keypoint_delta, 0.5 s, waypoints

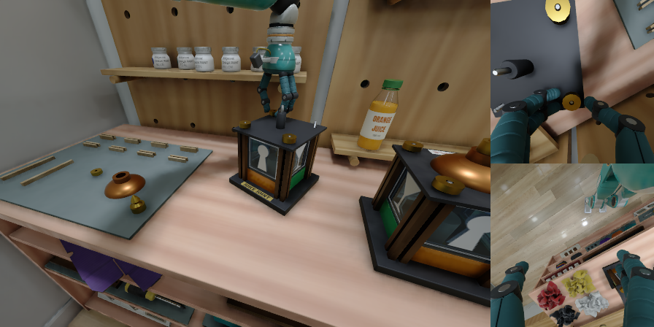R 345 -68 -206, 0 100 0, -71 0 71, 126, tips 0 -75 146, 12 74 147, -12 74 147. L 77 134 491, 0 100 0, -60 0 80, 34, tips 0 26 145, 12 -25 147, -12 -25 146. Base. Head 45 32. Camera 318, 0 53 85, 100 0 0

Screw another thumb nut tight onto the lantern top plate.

R500500500 L500500501489499456512499543t500495500i500505500m500505500 B500500500 E499500
